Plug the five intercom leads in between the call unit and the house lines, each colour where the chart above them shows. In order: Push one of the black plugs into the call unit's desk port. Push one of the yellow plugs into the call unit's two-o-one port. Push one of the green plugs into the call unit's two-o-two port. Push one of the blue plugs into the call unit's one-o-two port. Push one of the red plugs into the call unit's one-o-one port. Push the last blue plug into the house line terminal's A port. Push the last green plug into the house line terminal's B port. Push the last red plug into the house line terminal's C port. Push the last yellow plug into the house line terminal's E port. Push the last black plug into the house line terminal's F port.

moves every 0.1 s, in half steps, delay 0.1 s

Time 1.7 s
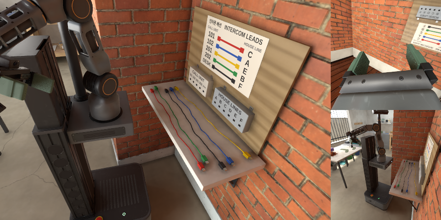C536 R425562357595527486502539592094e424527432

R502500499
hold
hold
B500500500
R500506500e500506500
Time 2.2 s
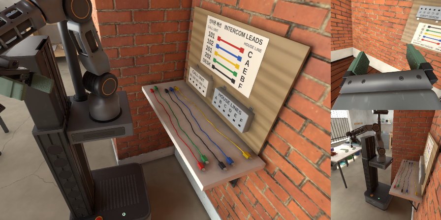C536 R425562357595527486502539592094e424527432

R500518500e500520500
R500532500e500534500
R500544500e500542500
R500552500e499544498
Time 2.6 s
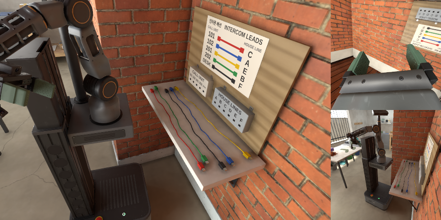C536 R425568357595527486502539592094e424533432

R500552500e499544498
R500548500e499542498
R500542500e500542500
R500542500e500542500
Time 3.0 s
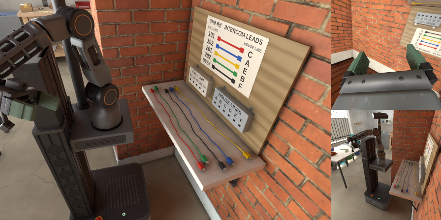C536 R425579357595527486502539592094e423542431

R500542500e500542500
R500540500e500542500
R500540500e501542502
R500540500e501542502
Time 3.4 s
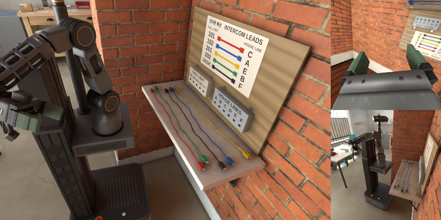C536 R425588357595527486502539592094e423552431

R500542500e500542500
R500542500e500542500
R500538500e501542502
R500528500e503542503
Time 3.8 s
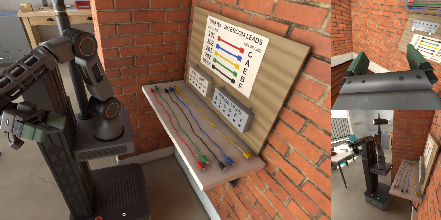C536 R425597357595527486502539592094e424561431

R500516500e503528503
hold
hold
hold
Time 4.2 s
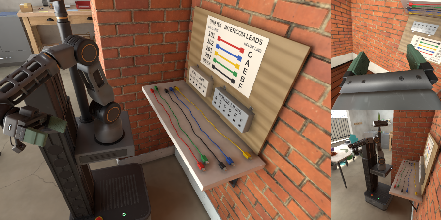C536 R425599357595527486502539592094e424564432

hold
R532512503494490506460
R564522505490480514460
R595532508483472520460
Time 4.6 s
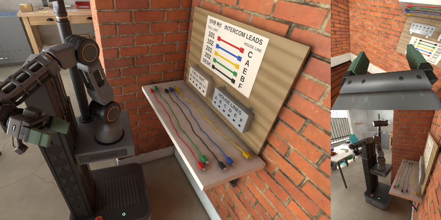C536 R432601358595531492494542590094e426564433

R608538510480466523500
R617542514479462525460
R619544518479462525460
R618542522477460526460
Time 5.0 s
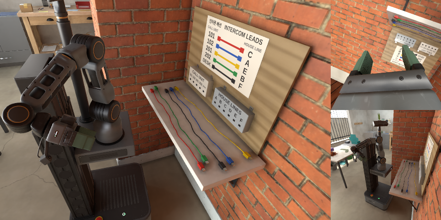C536 R456610361587548510463551577066e430563435

R616542529474458525466
R616540535469456520500
R612538543463452516500
R608536552462450512500
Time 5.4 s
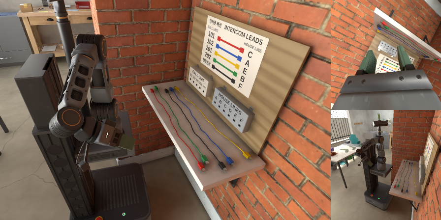C536 R480618368573564524434558548049e433563437

R604536560462448512500
R601534569460448512500
R597530575460448512500
R588526582460448506500
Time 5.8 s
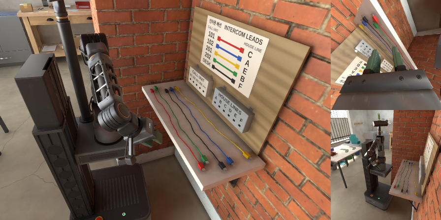C536 R502626383556578528419558502032e434563440

R583522585460446498500
R576518590460444493500
R571516593460442493500
R564514599460442493500
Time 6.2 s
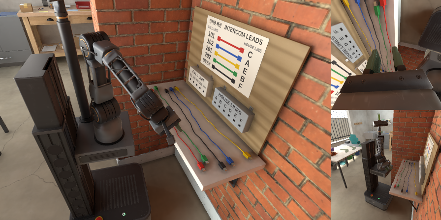C536 R518630402547585525429553453032e434563442

R558510607460444492500
R550506612461444489500
R544504614464442486500
R538500616467442481500
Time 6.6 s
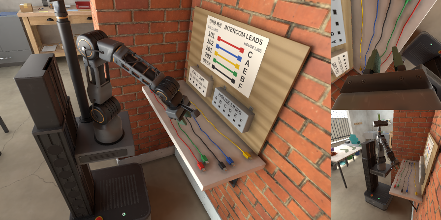C536 R529632425544588519461538416032e431563444

R532498618470442476500
R525496622469442474500
R523496623471442475500
R519494616475446479500
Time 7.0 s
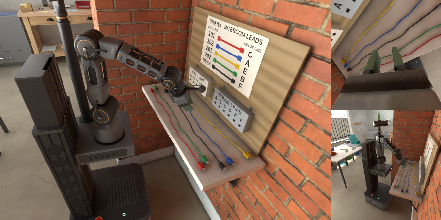C536 R535632451551584519505519402032e429563444

R516494604477452480500
R510494587480460483500
R508494567486470488500
R506496540491482492500
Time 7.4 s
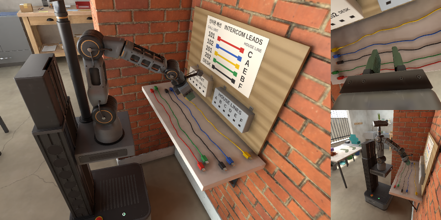C536 R537631469555581523535502406032e431563444

R503498518497492497500
R502500506499496498500
hold
hold
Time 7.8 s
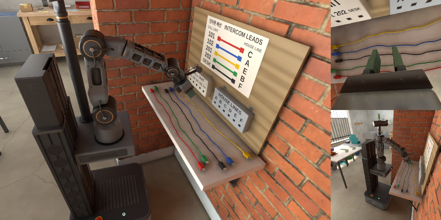C536 R538631472555580524539500408032e432563444

hold
R489502524500486500500
R478506551500470500500
R468508571500454500500
R463510583498444501500
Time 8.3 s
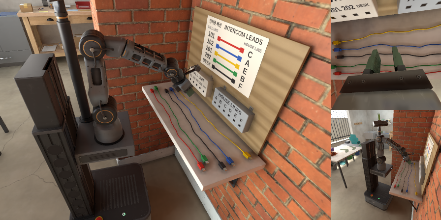C536 R534631479551580531552500415032e432563444

R459512592498440501500
R457512597501438502500
R454512596501436502500
R456512593500436500500
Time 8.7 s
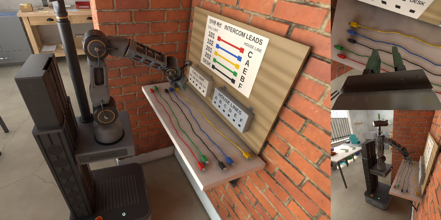C536 R525634498533581549584499445032e436563445

R460514586498436501500
R463516576499436503500
R465524569501438502500
R465534563501440502500
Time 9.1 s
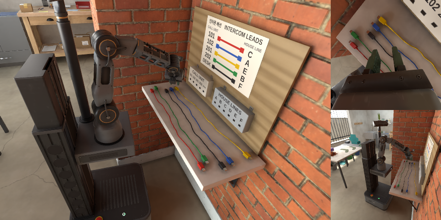C536 R517637516507581558599499489032e446564451

R470548553500446500500
R476558543500452500500
R482554531501462502500
R489544518500470500500
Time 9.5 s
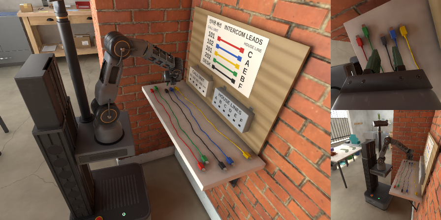C536 R511648527484581556596500527032e456568459

R494528506500482500500
R499514503500492500500
R500504500
R500502500500498500500
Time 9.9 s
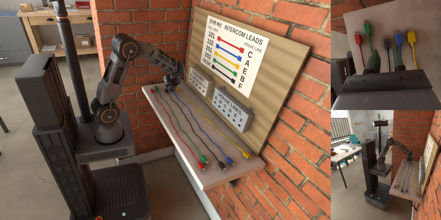C536 R510653528478581554592500538032e459570461

hold
hold
hold
R495522510500504500500
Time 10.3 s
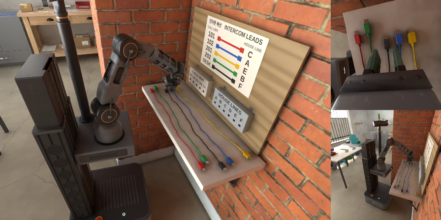C536 R510653528477581554592500539032e460570461

R492544521500508500500
R491548526
R493538519
R495524512
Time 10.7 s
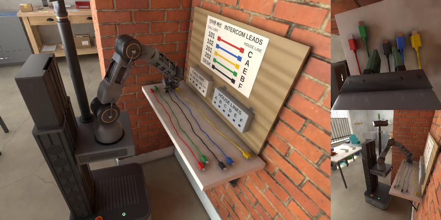C536 R508662533479581554593500536032e462572465

R498512507
hold
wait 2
R499504498500500500469
R499506498
